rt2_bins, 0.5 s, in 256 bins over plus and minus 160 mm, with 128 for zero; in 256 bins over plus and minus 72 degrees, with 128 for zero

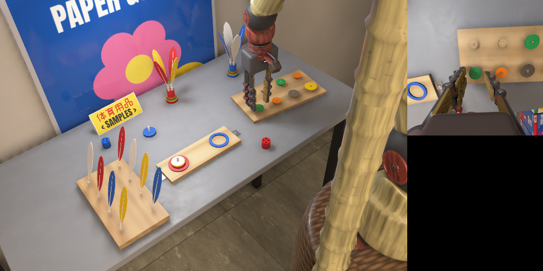R 611 8 57, 0 -1 -100, 14 -99 1, 40. Base. Camera -275 441 873, 69 -20 -70, -34 -94 -7

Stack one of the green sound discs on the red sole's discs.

0 128 128 116 128 128 128 206 128 128 128
